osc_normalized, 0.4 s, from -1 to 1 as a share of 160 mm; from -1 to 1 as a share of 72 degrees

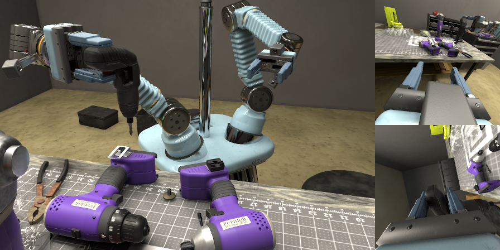R 519 -552 256, 91 41 -3, -3 1 -100, 46. L 431 -111 153, 50 -85 -16, -86 -50 0, 70. Camera 1038 -686 366, -80 45 -40, 49 87 -1

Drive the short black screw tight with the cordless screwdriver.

[-0.025, -0.080, -0.112, 0.003, 0.002, 0.014, 0.24, 0.001, 0.001, 0.000, 0.000, 0.000, 0.000, -0.50]
